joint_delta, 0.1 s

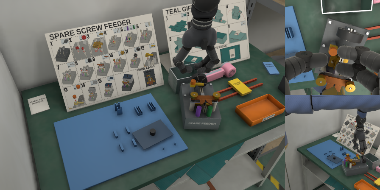R joints 96 59 -121 109 -65 -5 -99, 654 -431 173, -1 0 -100, -54 -84 1, 13, tips 0 -19 158, 15 17 160, -15 17 160. Torso joints 901. Base. Camera 268 198 734, 52 -51 -69, -69 -72 0

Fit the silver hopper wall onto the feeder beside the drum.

R514501505460488529433499t500500500i500500500m500500500 B500500500
